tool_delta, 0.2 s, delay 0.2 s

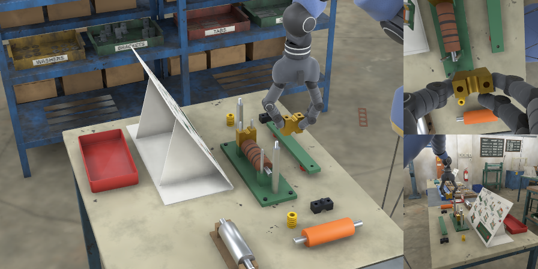R 199 817 1339, -1 100 0, 99 1 12, 38, tips 0 -32 176, 15 36 179, -15 22 176. Base. Camera 1034, -2 54 84, 100 3 0

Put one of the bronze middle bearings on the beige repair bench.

R483556568499500500485t500512496i500486497m500499500 B500500500
